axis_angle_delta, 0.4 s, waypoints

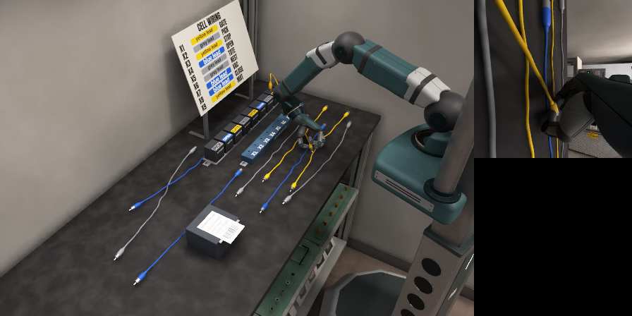R 469 54 2, -43 44 -79, -72 -70 0, 5, tips 17 34 105, 18 64 106, 6 43 73. Base. Camera -352 1096 1027, 59 -50 -63, -64 -77 0

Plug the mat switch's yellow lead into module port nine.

position: 0.1 0.0 -0.3; rotation: 0.73 -0.27 0.63 0.3; thumb: 0.1 0.2 0.1; index: 0.0 0.4 0.2; middle: 0.0 0.0 0.2
base: 0.0 0.0 0.0
